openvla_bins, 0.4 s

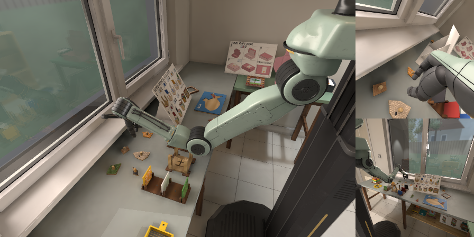R -223 69 1028, 3 81 59, 11 -59 80, 12, tips 19 34 149, 21 78 151, 8 52 89, -14 48 80. Base. Camera 779, -2 -81 -59

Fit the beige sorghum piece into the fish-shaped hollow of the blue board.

92 147 126 129 139 135 26 128 128 128 128 128 128 128 128 128 128 128 128 128 128 128
